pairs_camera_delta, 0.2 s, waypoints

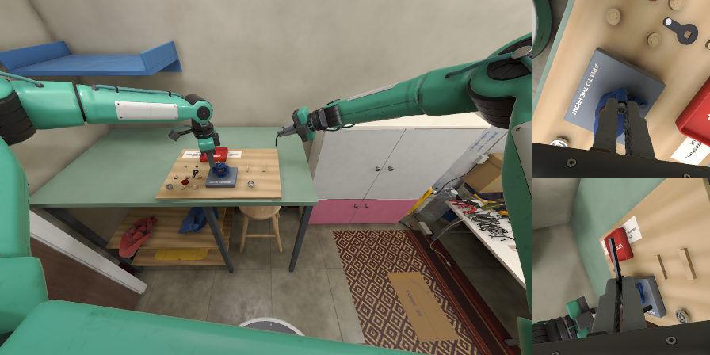R 59 -175 694, -82 15 56, 47 74 49, 4. L -208 -57 681, 0 72 69, -31 -66 68, 9. Camera 535, 0 -72 -70

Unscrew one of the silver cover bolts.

R: position x=+0 y=+0 z=+0 grip=-4 | L: position x=-1 y=-1 z=-1 rotation rx=+0.4 ry=+9.0 rz=+8.7 grip=+15
